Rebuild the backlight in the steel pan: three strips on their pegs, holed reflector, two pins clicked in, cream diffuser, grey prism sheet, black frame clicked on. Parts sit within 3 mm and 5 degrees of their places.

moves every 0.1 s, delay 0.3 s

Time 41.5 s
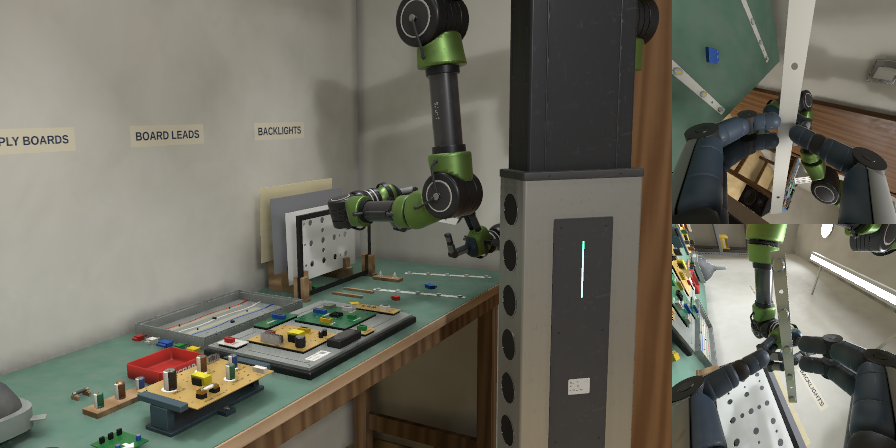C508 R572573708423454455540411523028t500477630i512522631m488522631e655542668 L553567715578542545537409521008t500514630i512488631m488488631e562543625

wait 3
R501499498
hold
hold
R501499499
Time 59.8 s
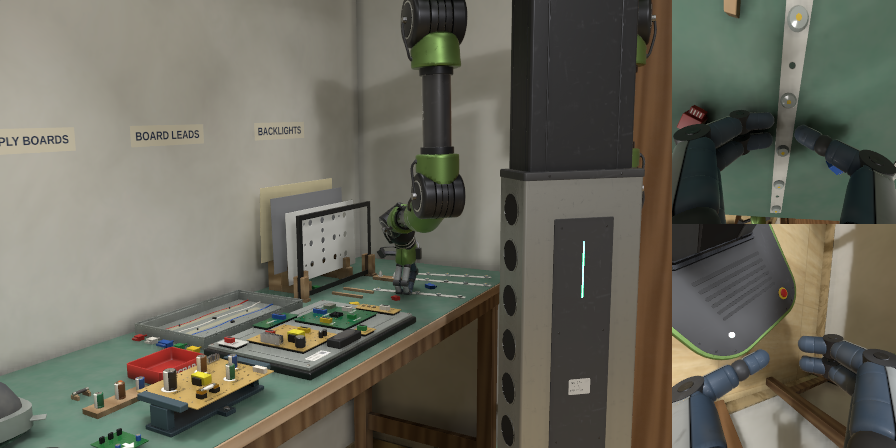C508 R641680661433574502429435527028t500477629i512522631m488522631e659543646 L547623727503600505542494591018t500518630i512483630m488483631e554543627

Lt500495500i500505500m500505500
Lt500499500i500501500m500501500
Lt500497497i500502498m500502498
Lt500494496i500504497m500504497
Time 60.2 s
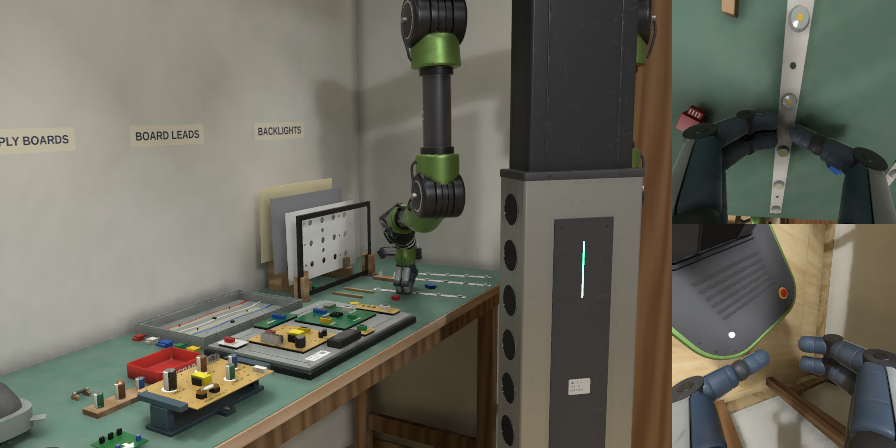C508 R641680662433574502429435527028t500477629i512522631m488522631e659543646 L547623727503600505542494591008t500513630i512488631m488488631e554543627

Lt500493495i500505497m500505497
hold
hold
L500499499t500493496
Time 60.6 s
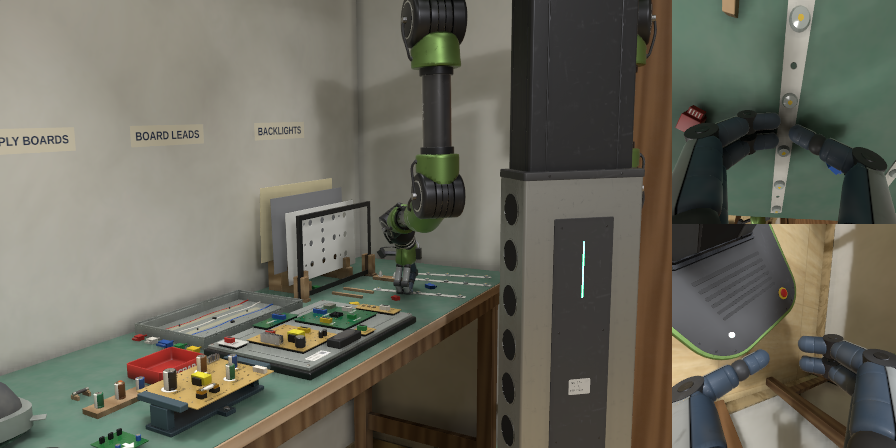C508 R641680662433574502429435527028t500477629i512522631m488522631e659543645 L547624727503600505542494591009t500513629i512488630m488488631e554543627

L500495498
L500486498
L498477497499500501500
L493469492498499502500
L485465485495498503500
L473467474492495504500
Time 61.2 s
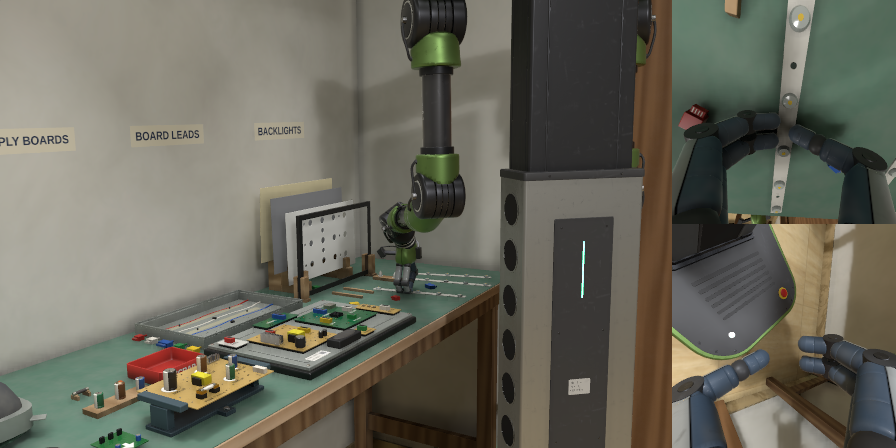C508 R641680662433574502429435527028t500477629i512522631m488522631e659543645 L547622727503600505542494591009t500513629i512488630m488488630e554543626

L463471464488492505500
L454475457486489505500
L448477454485486504500
L443479452486483502500
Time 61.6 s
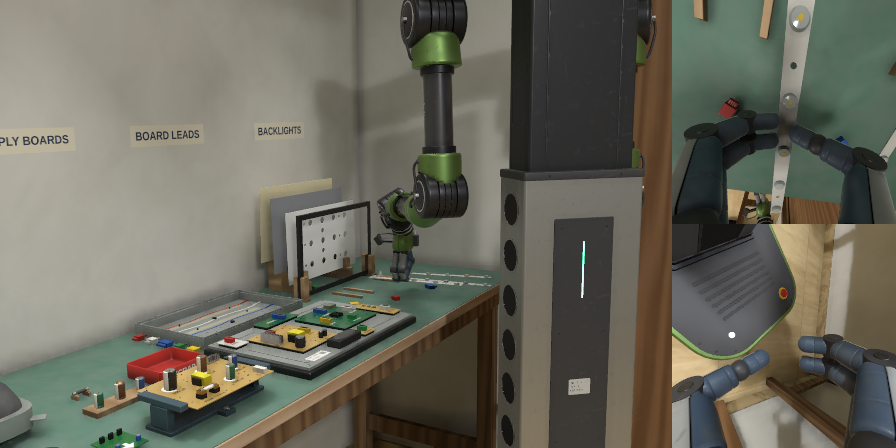C508 R641680661433574502429435527028t500477629i512522631m488522631e659543645 L542611721499600499540501592009t500513629i512488630m488488630e556543622

L440481452488480500500
L438483453490477498500
L436485454492475496500
L433487456496473494500
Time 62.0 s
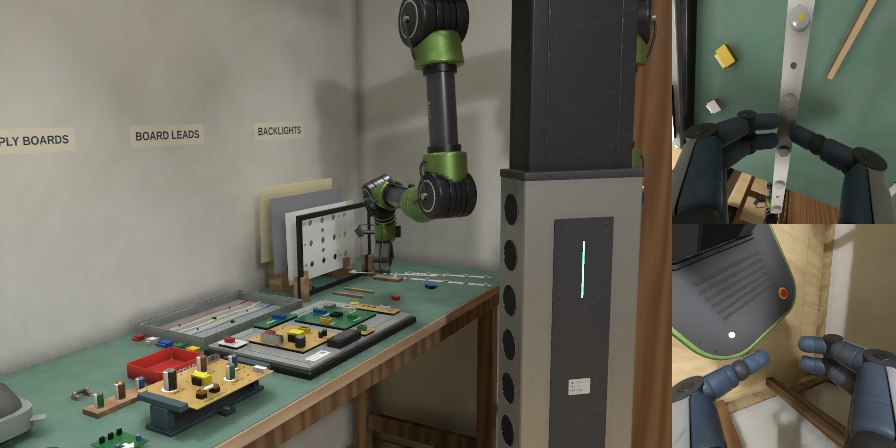C508 R641680661433574502429435527028t500477629i512522631m488522631e659543645 L526604707498599485525516596009t500513629i512488630m488488630e560542621

L431489457499472493500
L429493459502471494500
L427495461504471495500
L425499463506472497500
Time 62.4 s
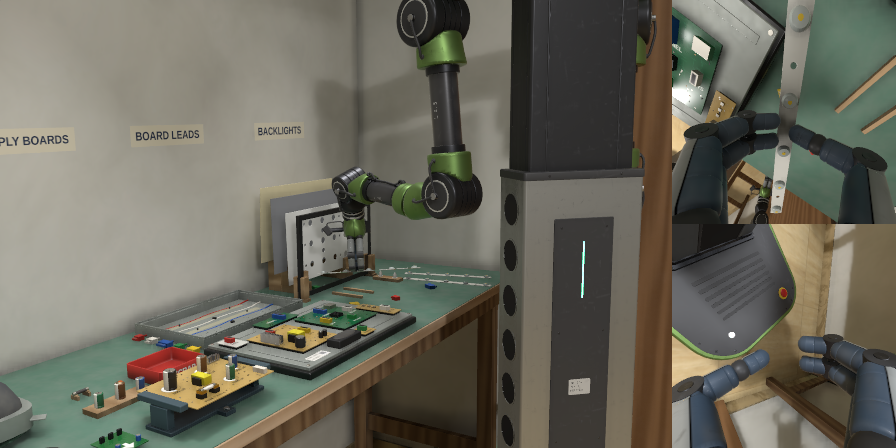C508 R641680661433574502429435527028t500477629i512522631m488522631e659543645 L506600693508597478500522598008t500513629i512488630m488488630e561543627

L424502465508473499500
L425505469508474501500
L426507472507476503500
L426509475506477505500
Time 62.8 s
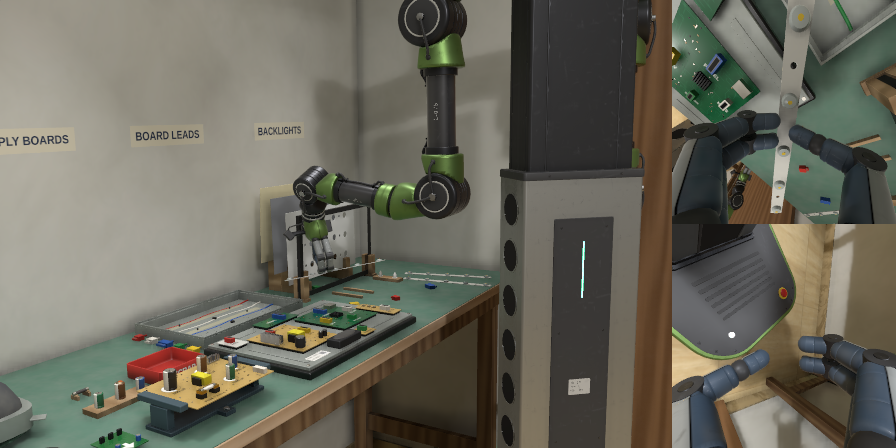C508 R641680661433574502429435527028t500477629i512522631m488522631e659543645 L484598681520597487471518594008t500513629i512488630m488488630e554544634

L426512478505478507500
L425514481504479508500
L424517484502480509500
L423518487501481510500
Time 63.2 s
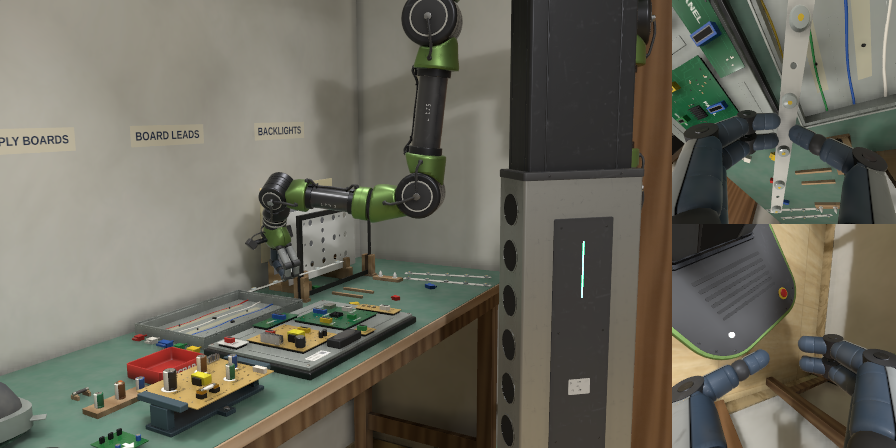C508 R641680661433574502429435527028t500477629i512522631m488522631e659543645 L460601673519598500447510584008t500513629i512488630m488488630e541543637

L423519489499481510500
L426519491498482511500
L431518493497483511500
L444514495497486510500
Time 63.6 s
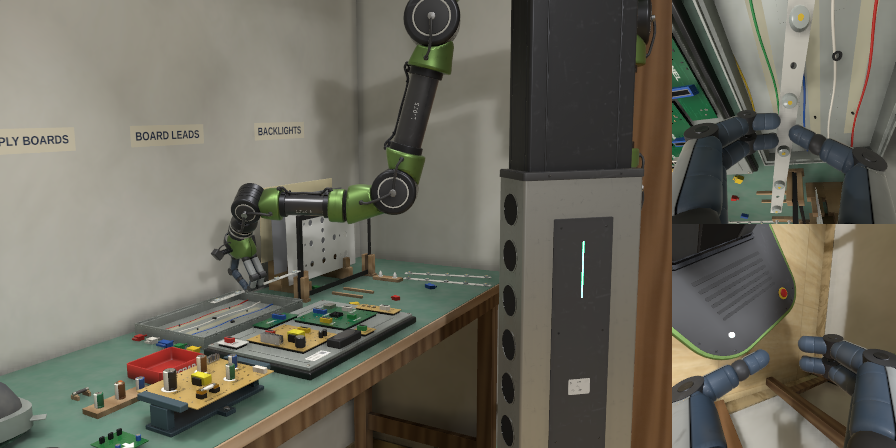C508 R641680661433574502429435527028t500477629i512522631m488522631e659543645 L437607668510599506429503571008t500513629i512488630m488488630e526540639

L458509497497490508500
L476504498498494506500
L488501499
hold
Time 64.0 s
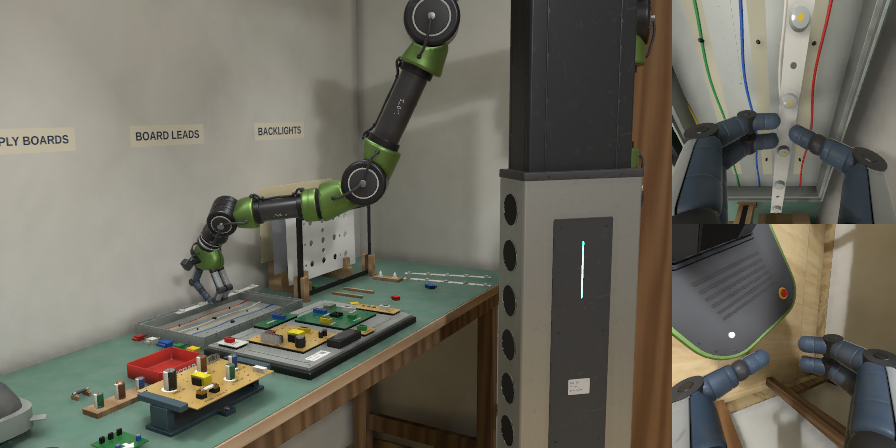C508 R641680661433574502429435527028t500477629i512522631m488522631e659543645 L415612666500600504418497557008t500513629i512488630m488488630e512534641

hold
hold
hold
L501503500
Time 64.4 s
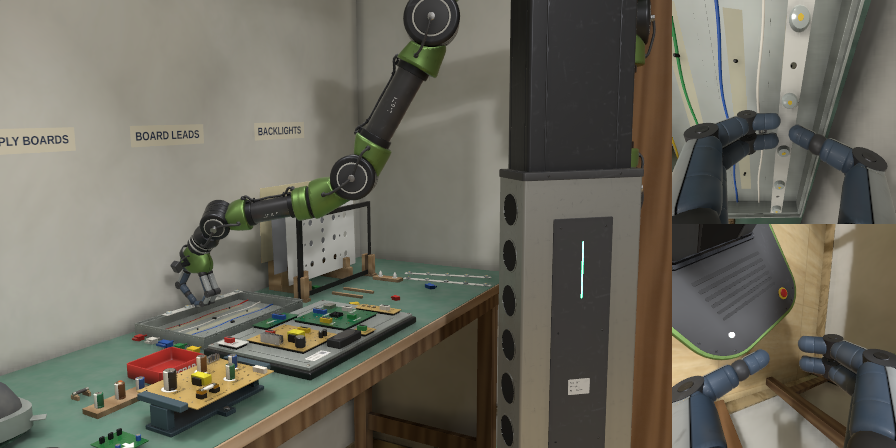C508 R641680661433574502429435527028t500477629i512522631m488522631e659543646 L411613665496600503416495554008t500513629i512488630m488488630e510533641

L501506500
L502511501501500500500
L502515501
L501517501
L501517501501500501500
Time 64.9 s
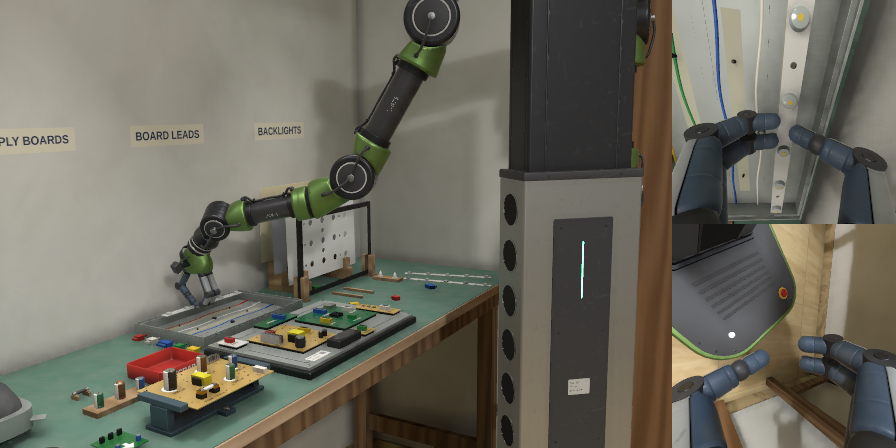C508 R641680661433574502429435527028t500477629i512522631m488522631e659543646 L411615665495600503416495554008t500513629i512488630m488488630e509533641

L501514501
L502511500
L501506500
L501504499
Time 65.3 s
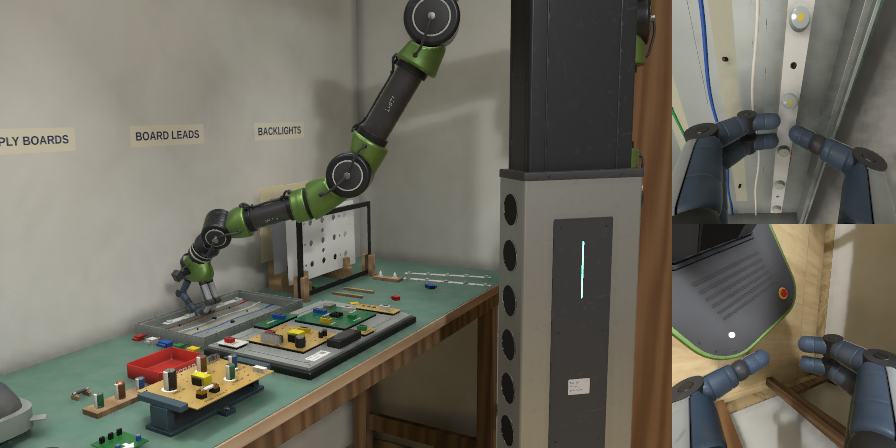C508 R641680661433574502429435527028t500477629i512522631m488522631e659543646 L411620666495600504416494554008t500513629i512488630m488488630e507531642

hold
hold
hold
hold
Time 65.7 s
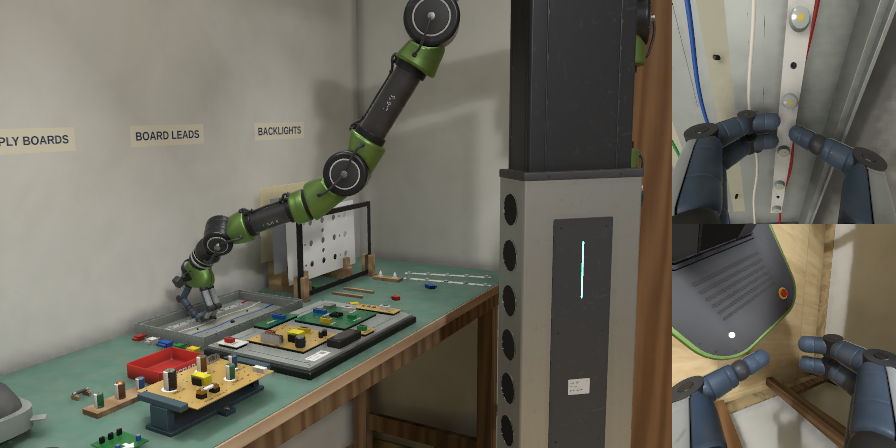C508 R641680661433574502429435527028t500477629i512522631m488522631e659543646 L411623666495600504416493554008t500513629i512488630m488488630e505531642

Lt500496499i500503499m500503499
L502498499t500499500i500501500m500501500
L502494499t500502500i500498500m500498500
L504488498t500503500i500497500m500497500
L506478499t500505500i500495500m500495500
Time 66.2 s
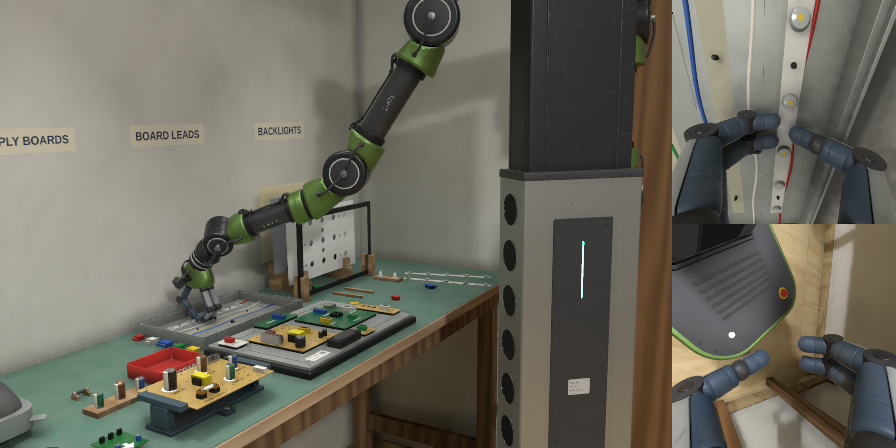C508 R641680661433574502429435527028t500477629i512522631m488522631e659543646 L411623666495600504416493554008t500513630i512488631m488488631e506531642

L510470499501502499500t500508500i500491500m500491500
L523468502501506498500
L538469505502511496500
L556474509502516495500t500502500
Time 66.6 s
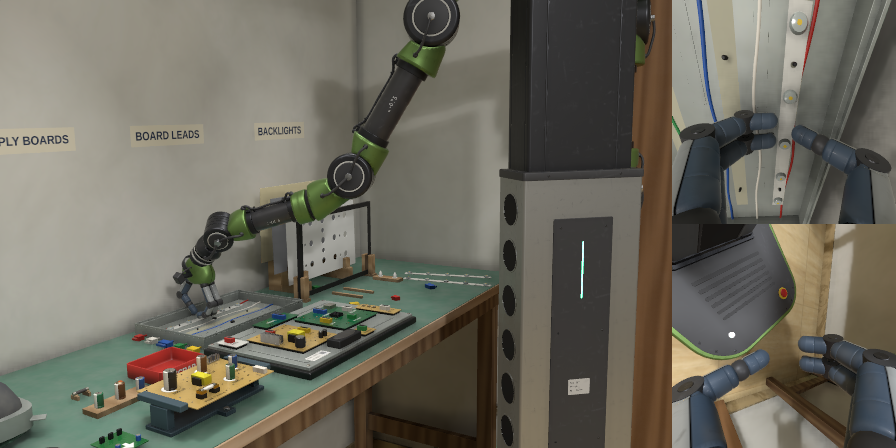C508 R641680661433574502429435527028t500477629i512522631m488522631e659543646 L412618666495600504417493555018t500518630i512483631m488483631e510533641

L568478511503519494500
L577481513503522494500
L580482514504523494500
L581484516504523495500
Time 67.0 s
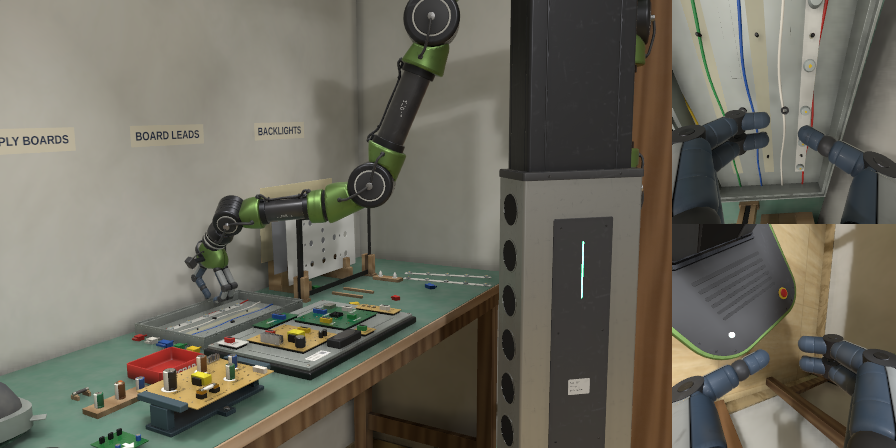C508 R641680661433574502429435527028t500477629i512522631m488522631e659543646 L426609668500600506425496566028t500523630i512478631m488478631e524539639

L580486517504523495500
L579488520505523496500
L578490524506522495500
L577493528507521495500
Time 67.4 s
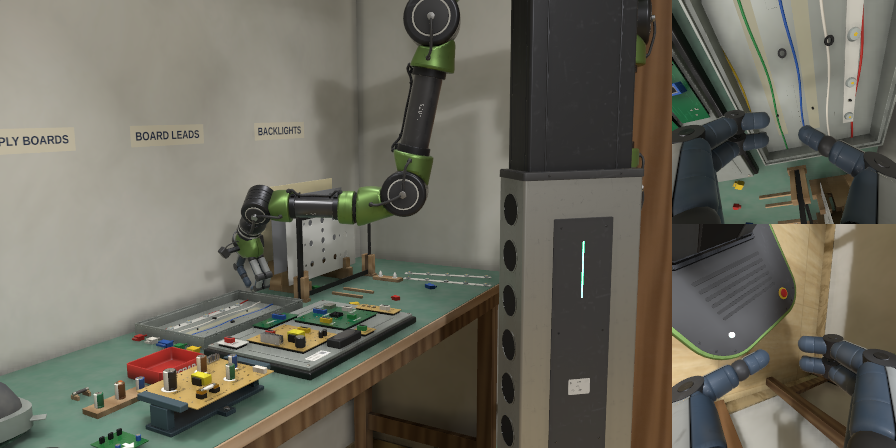C508 R641680661433574502429435527028t500477629i512522631m488522631e659543645 L451604673507599509443496582028t500523630i512478631m488478631e542543637

L575495532507520494500
L572498535506519494500
L568500538506518494500
L565502542506517494500
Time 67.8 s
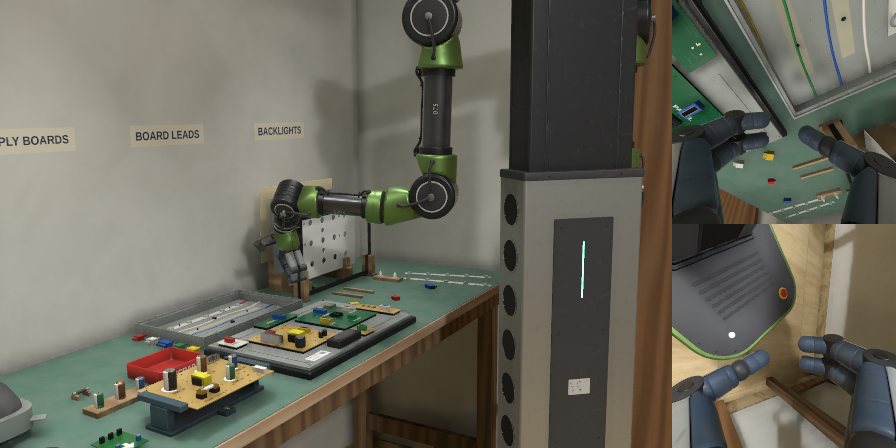C508 R641680661433574502429435527028t500477629i512522631m488522631e659543645 L475601682514598513463493593028t500523630i512478631m488478631e557544633

L563504545506516494500
L562505549505515495500
L561507551504515497500
L561508553503515499500
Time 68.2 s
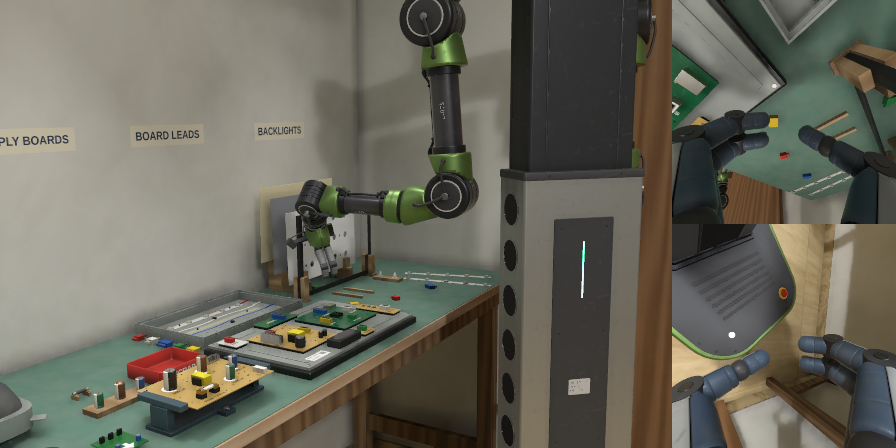C508 R641680661433574502429435527028t500477629i512522631m488522631e659543645 L496602695522596515481489598028t500523630i512478631m488478631e563543629

L560509554503515501500
L559510554503515503500
L558509553503515505500
L557508552502515507500
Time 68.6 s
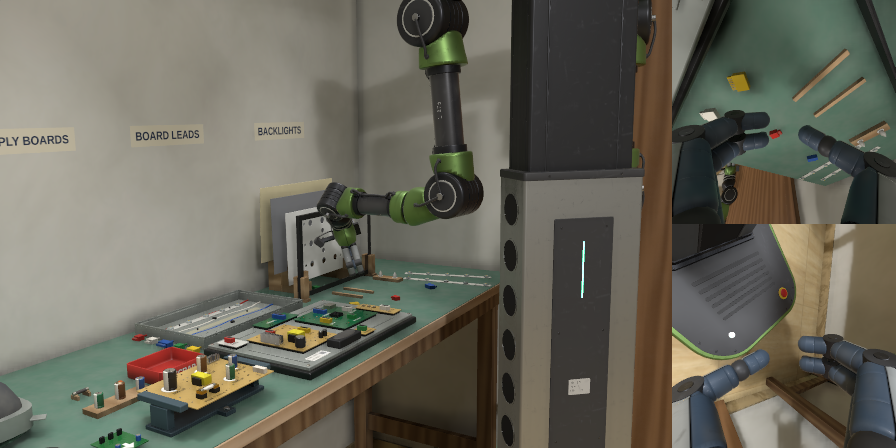C508 R641680661433574502429435527028t500477629i512522631m488522631e659543645 L515604711526596514497487599028t500523630i512478631m488478631e562543625

L557508551502516508500
L559508552501517509500
L561507554501517510500
L563507555500516511500
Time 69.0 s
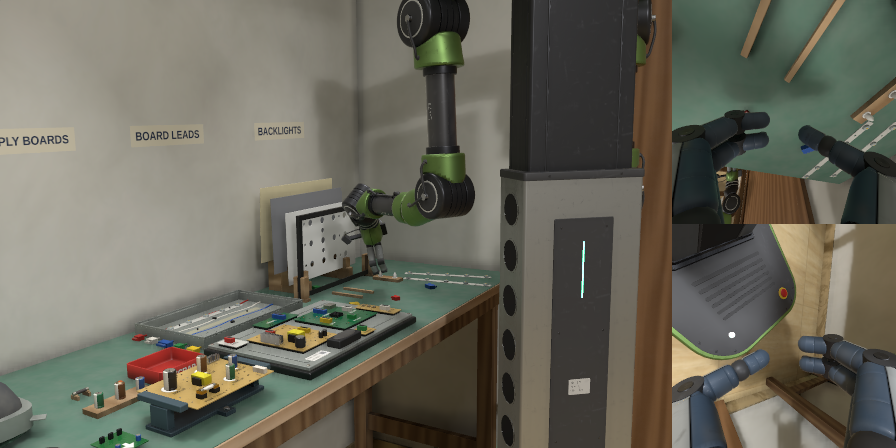C508 R641680661433574502429435527028t500477629i512522631m488522631e659543645 L533607727522597511514486598028t500523630i512478631m488478631e556543627

L565507556500515511500
L565507555499513510500
L562506552499511509500
L552505542499508507500
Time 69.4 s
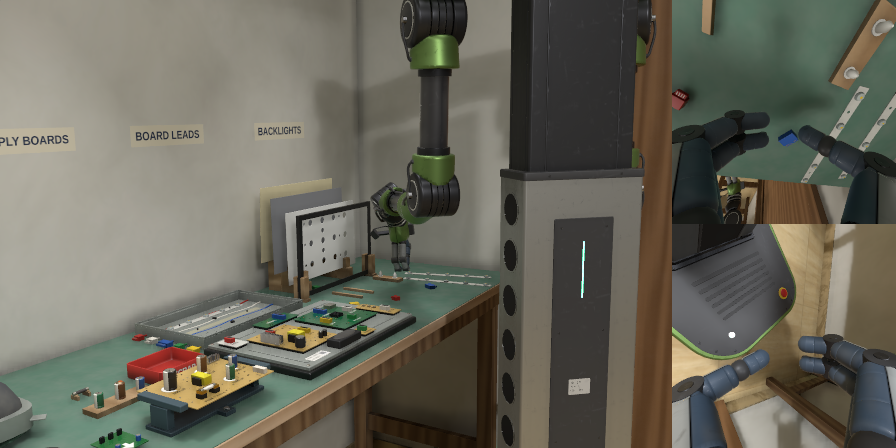C508 R641680661433574502429435527028t500477629i512522631m488522631e659543645 L552610744512599507533489594028t500523630i512478631m488478631e552544639

L539503530500506505500
L524501517
hold
hold
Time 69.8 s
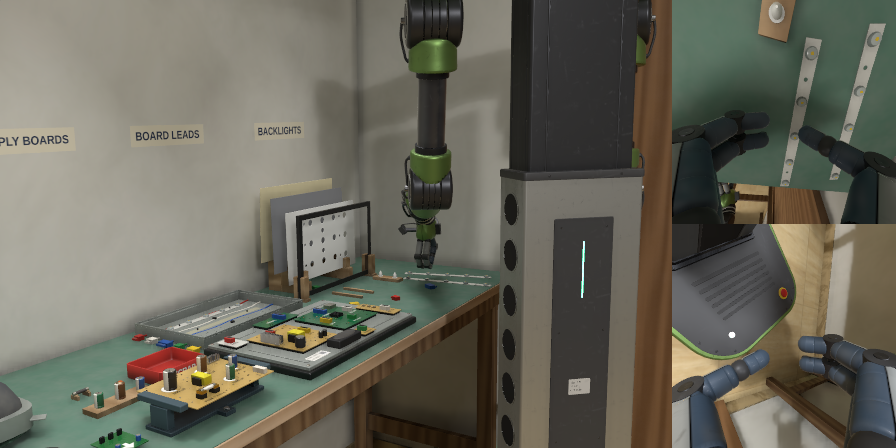C508 R641680662433574502429435527028t500477629i512522631m488522631e659543645 L569612758504600504544494590028t500523630i512478631m488478631e554541655

hold
hold
L500500500500500501500
hold
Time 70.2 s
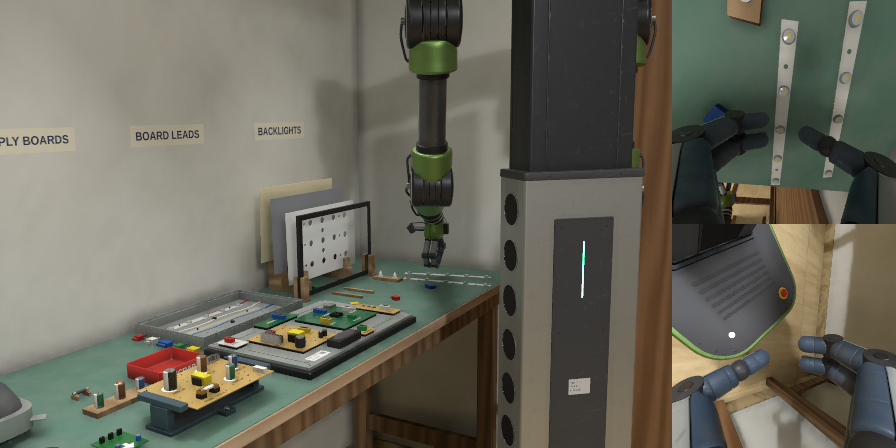C508 R641680661433574502429435527028t500477629i512522631m488522631e659543645 L572612760503600505545494589028t500523630i512478631m488478631e555541657

L501503499
L501510498
L501518497
L501524497
L501525497
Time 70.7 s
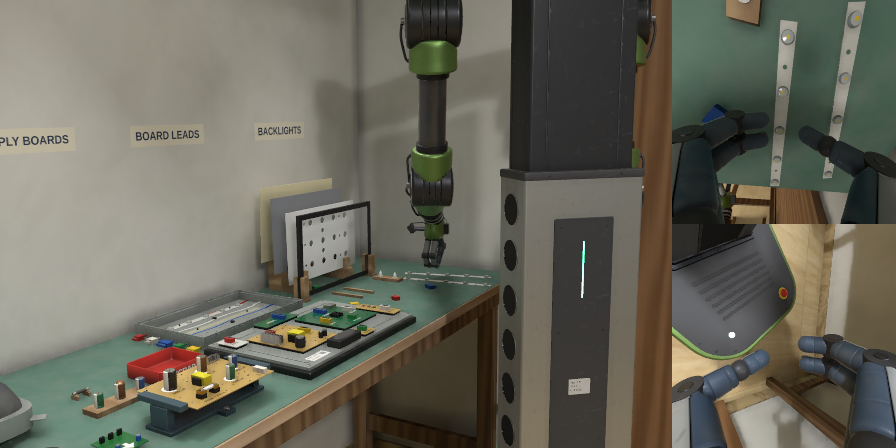C508 R641680662433574502429435527028t500477629i512522631m488522631e659543645 L572612761502600505545495589028t500523630i512478631m488478631e555541658

L501523498
L500518498
L500512499
L500507499
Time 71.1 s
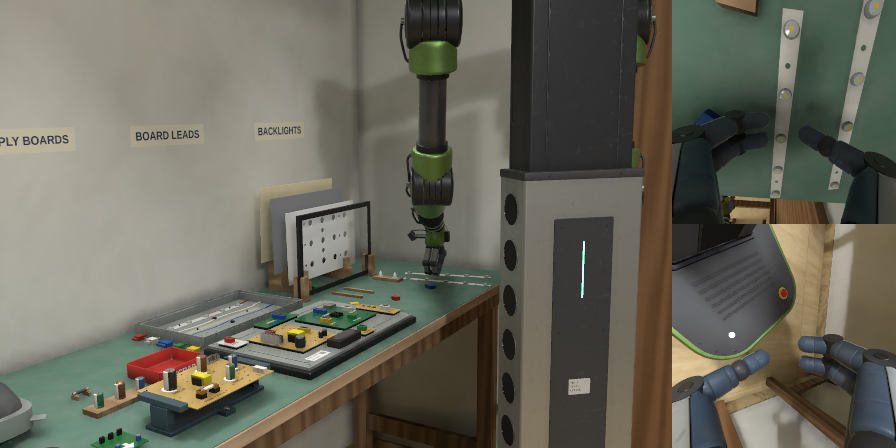C508 R641680662433574502429435527028t500477629i512522631m488522631e659543645 L572620760502600505545495589028t500523630i512478631m488478631e555540659

hold
hold
hold
Lt500496500i500504501m500504501
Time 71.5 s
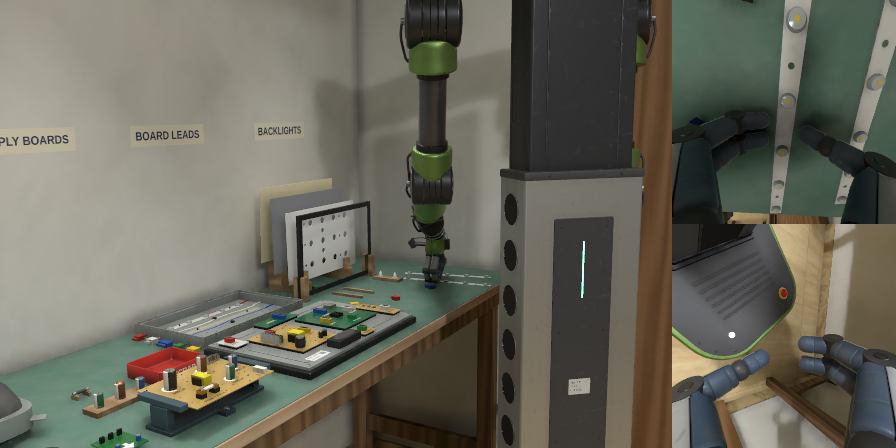C508 R641680661433574502429435527028t500477629i512522631m488522631e659543645 L572624760502600505545495589028t500523630i512478630m488478630e555540660

Lt500495500i500505500
Lt500495500m500505500
Lt500495500i500505500m500505500
L500501499t500495500i500505500m500505500
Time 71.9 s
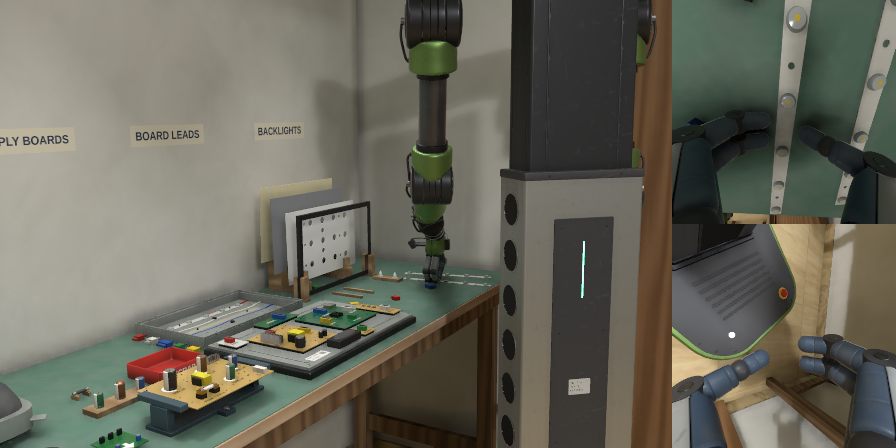C508 R641680661433574502429435527028t500477629i512522631m488522631e659543646 L572624760502600505545495589023t500520630i512480630m488480630e555540660

Lt500495500m500505500
Lt500495500i500505500m500505500
Lt500495500i500505500m500505500
Lt500496500m500505500
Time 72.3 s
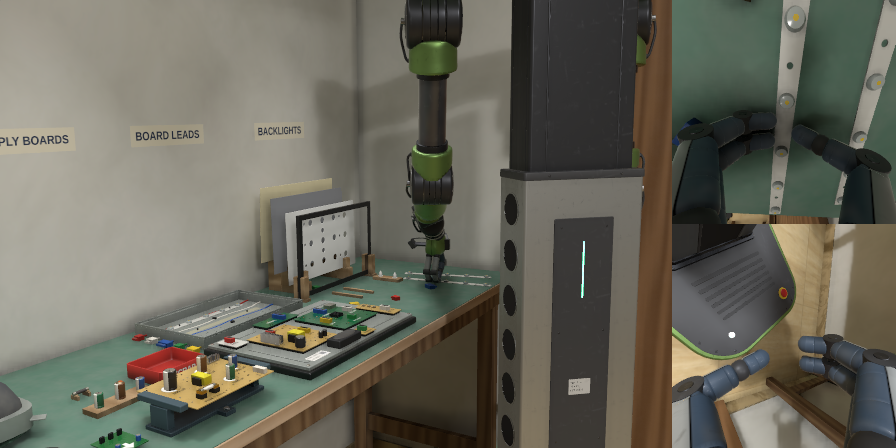C508 R641680662433574502429435527028t500477629i512522631m488522631e659543646 L572624760502600505545495589012t500515629i512486630m488486630e555540661

Lt500499499i500501499m500501499
Lt500496497i500503498m500503498
Lt500493495i500504497m500504497
hold
Li500505498m500505498
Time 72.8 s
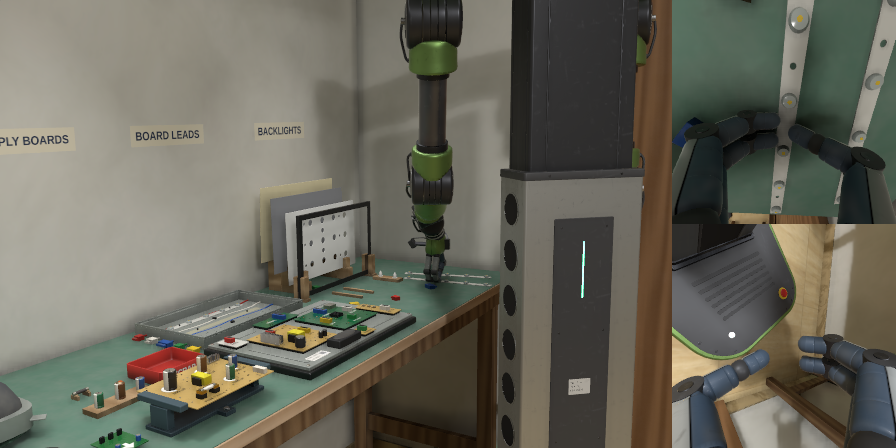C508 R641680661433574502429435527028t500477629i512522631m488522631e659543646 L572623760502600505545494589008t500513630i512488631m488488631e555540661

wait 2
L500499498
L500495498
L500487498
L499478498
L494470493499501501500
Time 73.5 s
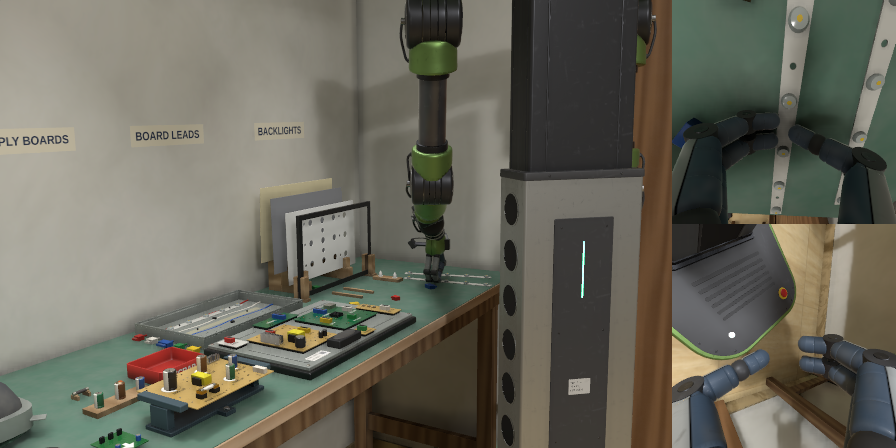C508 R641680662433574502429435527028t500477629i512522631m488522631e659543645 L572624760502600505545495589009t500513629i512488631m488487631e555540660

L486467486498502502500
L473471473496503505500
L462477463495504507500
L454483454493504509500
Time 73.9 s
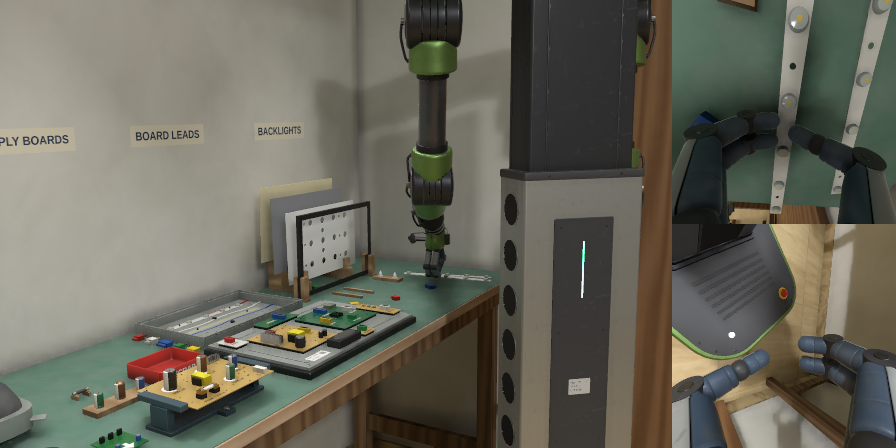C508 R641680662433574502429435527028t500477629i512522631m488522631e659543645 L571617759502600504545495589009t500513629i512487631m488487631e555541656

L450485449493503509500
L448487447492500509500
L447488447491497510500
L446489447491493510500
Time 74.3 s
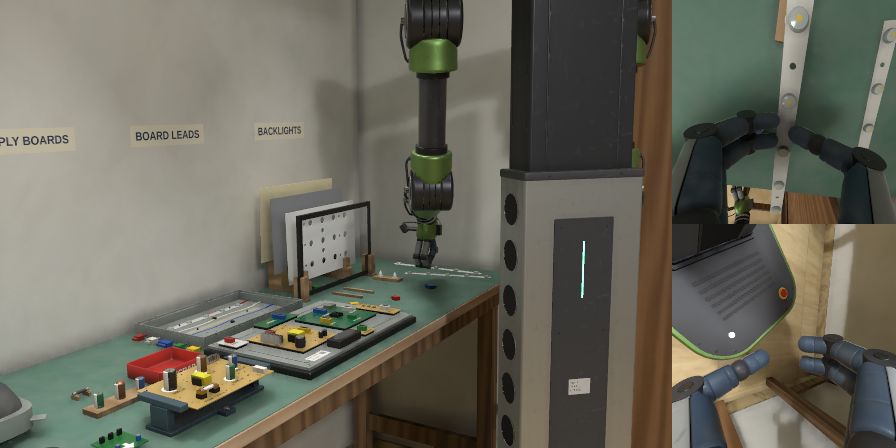C508 R641680662433574502429435527028t500477629i512522631m488522631e659543645 L560610748495600499549503587009t500513629i512487631m488487631e553543645

L444490446491488510500
L441491445491483509500
L439492444492478508500
L437493445494474507500
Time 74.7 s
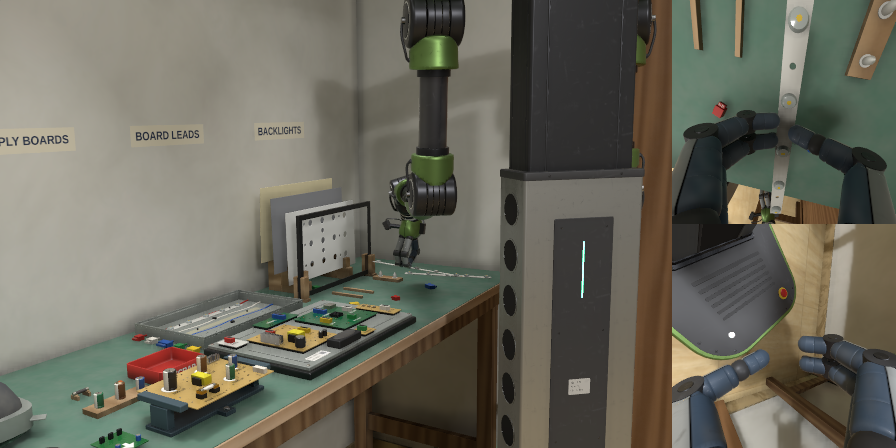C508 R641680662433574502429435527028t500477629i512522631m488522631e659543645 L541606729484598489543517589009t500513629i512487631m488487631e553544634

L437494446496471505500
L436496447498468504500
L436498448500467502500
L434500449502466501500
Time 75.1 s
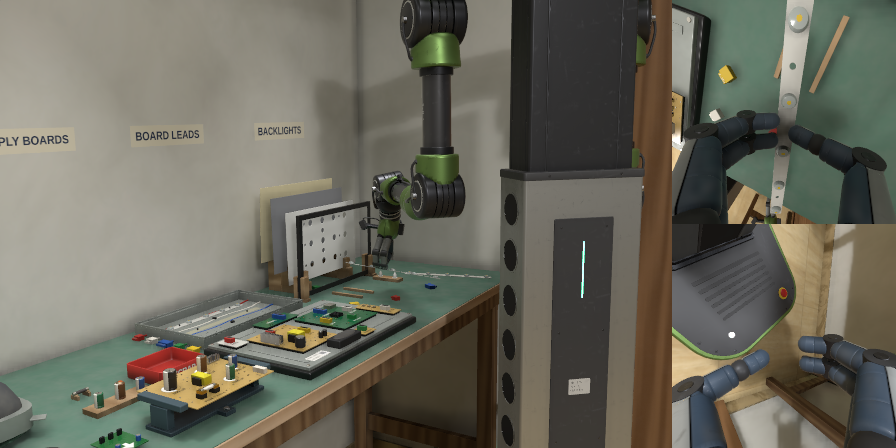C508 R641680661433574502429435527028t500477629i512522631m488522631e659543645 L524604714482596479522525594008t500513629i512487631m488487631e556543626

L434502450504467499500
L432503451507468499500
L431505451509469499500
L429506453511472499500
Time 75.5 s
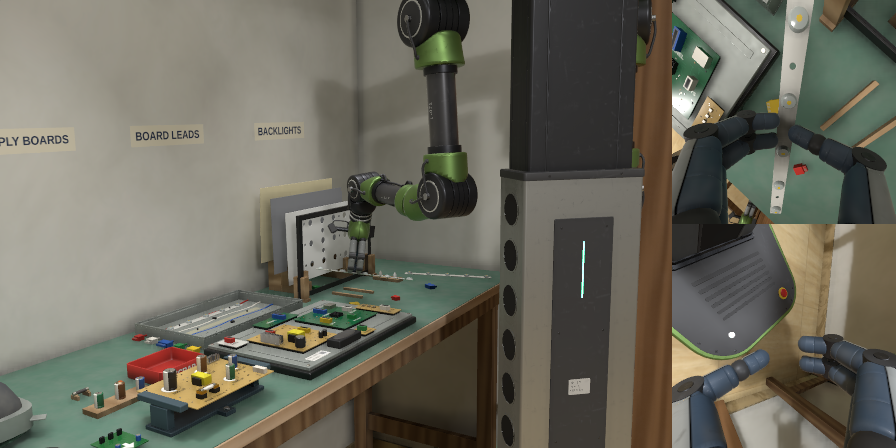C508 R641680661433574502429435527028t500477629i512522631m488522631e659543645 L504603698489596474488525596008t500513629i512487631m488487631e560543624

L428508454512474500500
L427509456513476501500
L426509457512478502500
L425510460511480503500
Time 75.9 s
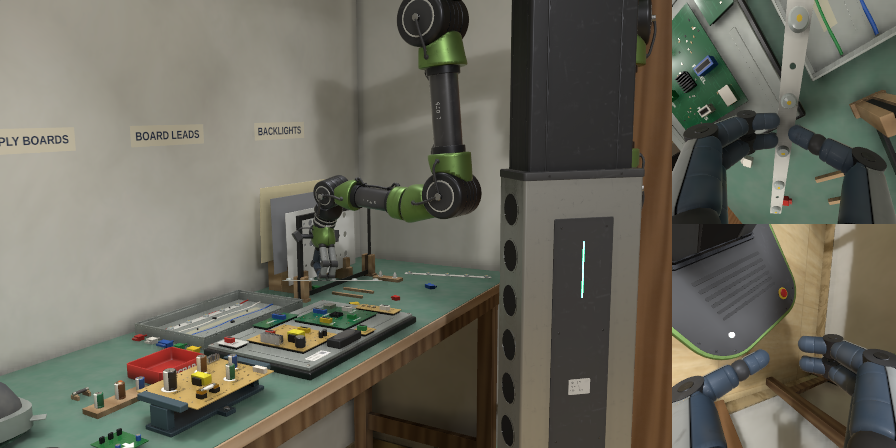C508 R641680661433574502429435527028t500477629i512522631m488522631e659543645 L483604683499598481458517589008t500513629i512487631m488487631e561543629

L425510463510481503500
L425511467508481503500t500494497i500506497m500506497
L425511471507481504500
L427511475505482504500
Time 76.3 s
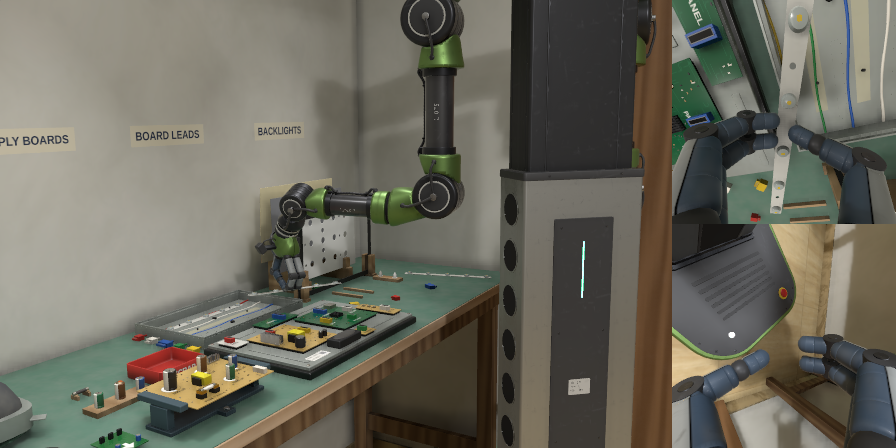C508 R641680661433574502429435527028t500477629i512522631m488522631e659543645 L460608670501600494438505578008t500513629i512487631m488487631e551544635

L432510479503483504500
L444507484502486503500
L459504488501489502500
L476502493
